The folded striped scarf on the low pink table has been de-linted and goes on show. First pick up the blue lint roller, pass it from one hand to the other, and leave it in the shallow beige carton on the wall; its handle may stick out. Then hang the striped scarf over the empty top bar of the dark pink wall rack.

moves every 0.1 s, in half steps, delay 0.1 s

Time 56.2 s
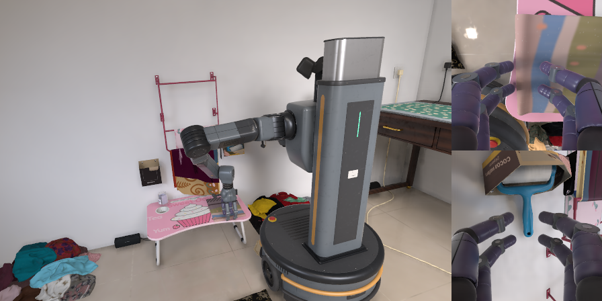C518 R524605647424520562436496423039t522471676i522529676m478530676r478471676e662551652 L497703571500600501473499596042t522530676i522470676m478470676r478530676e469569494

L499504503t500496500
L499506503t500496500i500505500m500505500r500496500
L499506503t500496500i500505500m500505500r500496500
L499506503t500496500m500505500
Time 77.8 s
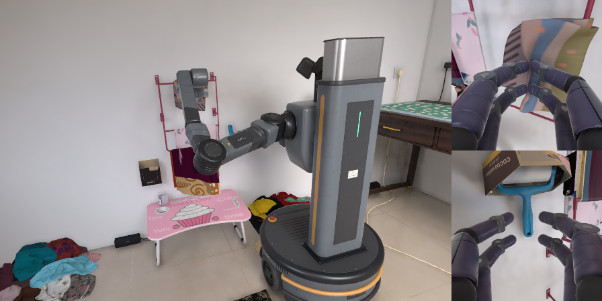C518 R524605647424520562436496423039t522471676i522529676m478530676r478471676e662551651 L454537611473539588488408537000t522513676i522495675m478494676r478511676e484578472

L499508506
hold
L500500500
hold
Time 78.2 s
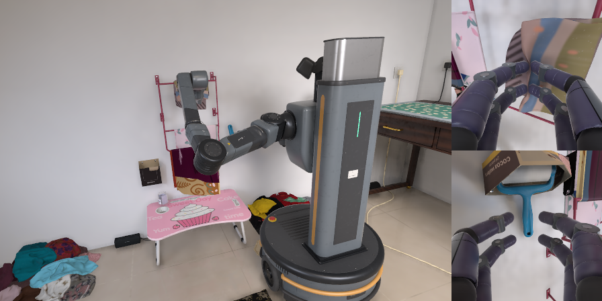C518 R524605647424520562436496423039t522471676i522529676m478530676r478471676e662551651 L454538612473539588488408537000t522513676i522495675m478494676r478511676e485577472

hold
Lt500478488i500530482m500531481r500468482
Lt500490493i500514490m500515490r500483490
Lt500512499i500485499m500486499r500510498
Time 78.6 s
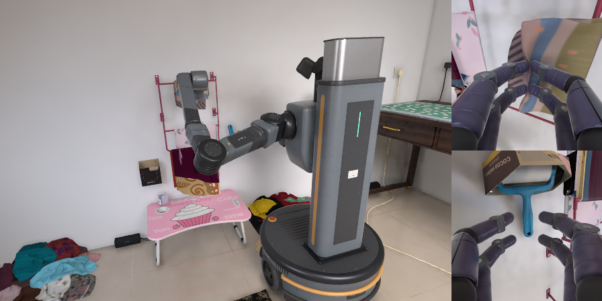C518 R524605647424520562436496423039t522471676i522529676m478530676r478471676e662551651 L454538612473539588488408537000t522513676i522495675m478494675r478511676e485577471

Lt500525500i500467501m500468500r500527500
Lt500528501i500463502m500465501r500531501
Lt500518501i500475502m500475502r500523502
Lt500505500i500490500m500490500r500509500
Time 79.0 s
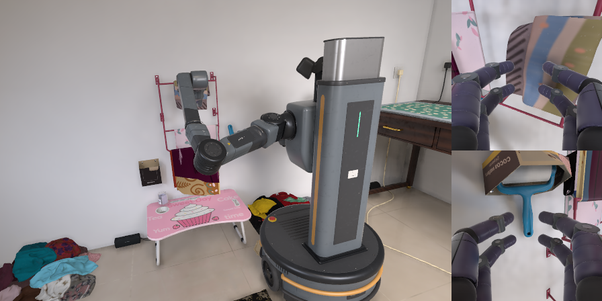C518 R524605647424520562436496423039t522471676i522529676m478530676r478471676e662551651 L454538612473539588488408537054t522538675i522465676m478465675r478536676e485577471

Lm500498500
hold
L501500497m500501500
Li500501500
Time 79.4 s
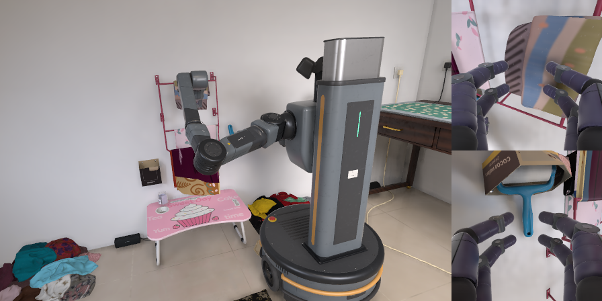C518 R524605647424520562436496423039t522471676i522529676m478530676r478471676e662551651 L454538612473539588488408537061t522540676i522460676m478460676r478540676e485577471

L501498497
L502498496
L506498484
L512498468
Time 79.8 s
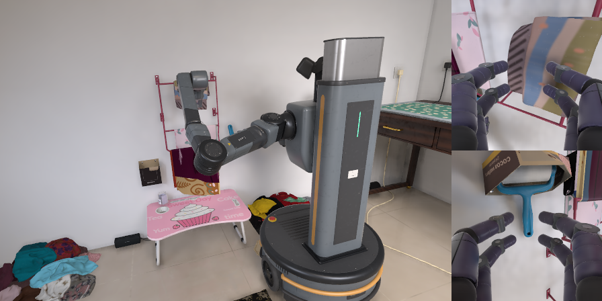C518 R524605647424520562436496423039t522471676i522529676m478530676r478471676e662551651 L454538611473539588488408537060t522540676i522460676m478460676r478540675e485578471

L518496447
L521494433e537532473
L523492430e538536475
L523494430e541534475
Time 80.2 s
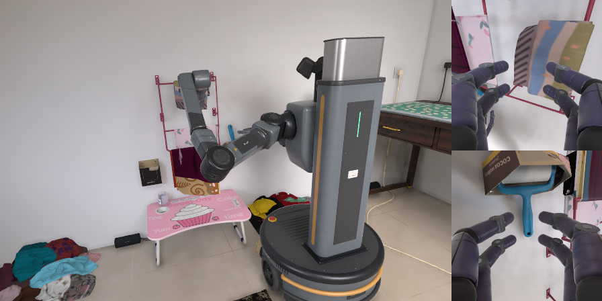C518 R524604647424520562436496423039t522471676i522529676m478530676r478471676e662551651 L458537599473539588488408537060t522540676i522461676m478460676r478540675e491582466

L523494430e541534478
L522494432e537532483
L516496448e527524490
L509498467
